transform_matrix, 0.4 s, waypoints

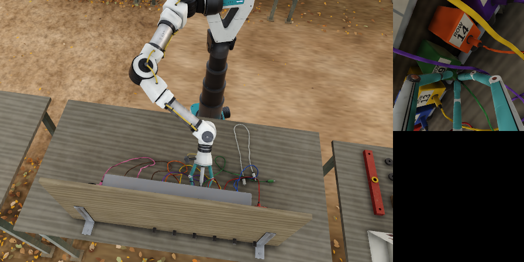R 725 -278 101, 67 -22 -71, -67 22 -71, 12, tips 0 -22 200, 7 1 196, -8 1 197. Base. Camera 1186 -473 1426, -50 16 -85, 23 97 5
matrix: -0.315 -0.671 0.671 0.725 -0.949 0.223 -0.223 -0.278 0.000 -0.707 -0.707 0.101; gripper: 0.012; thumb: 0.000 -0.022 0.200; index: 0.007 0.001 0.196; middle: -0.008 0.001 0.197
base: 0.000 0.000 0.000

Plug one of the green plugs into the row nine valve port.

matrix: -0.314 -0.674 0.669 0.720 -0.949 0.223 -0.222 -0.276 0.000 -0.705 -0.709 0.103; gripper: 0.032; thumb: 0.000 -0.019 0.199; index: 0.021 0.014 0.201; middle: -0.020 0.014 0.200
